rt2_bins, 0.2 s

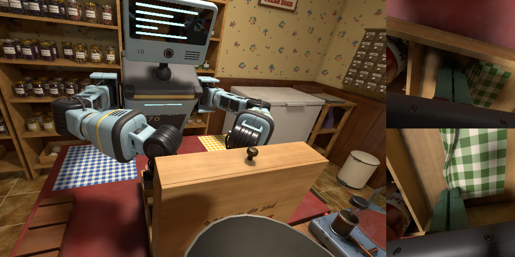R 606 -90 33, -9 0 -100, 100 0 -9, 2. L 603 126 26, -10 -1 -99, 99 1 -10, 1. Base. Camera 978 -168 468, -83 34 -45, 32 94 11

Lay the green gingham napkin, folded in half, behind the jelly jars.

0 128 128 128 128 128 128 212 128 128 128 128 128 128 214 128 128 128
